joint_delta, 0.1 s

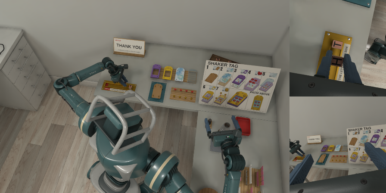R joints -47 75 89 128 -53 52 -14, 363 -294 419, 71 68 -20, 69 -72 0, 110. L joints 27 82 -30 106 -81 71 -45, 419 375 72, 19 -36 -91, -88 -47 0, 25. Torso joints 297. Base. Camera -198 -393 1434, 38 37 -85, 63 -78 -6

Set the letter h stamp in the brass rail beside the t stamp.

L499495498496495498498476 B500500500
